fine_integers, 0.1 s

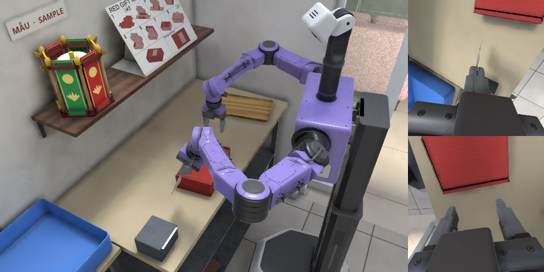R 492 -95 964, 0 0 -100, 100 -5 0, 66. L 498 254 1011, 43 -3 -90, -90 7 -43, 0. Base. Camera 76 1105 1947, 28 -72 -63, -94 -34 -3
49215,-9500,96416,-22755,-21617,9,6625,49801,25445,101094,-19058,20571,-4577,17,0,0,0

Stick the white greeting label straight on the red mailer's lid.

49203,-9523,96424,-22751,-21612,-2,6625,49805,18458,100865,-19057,20343,-4902,0,3,-2,2
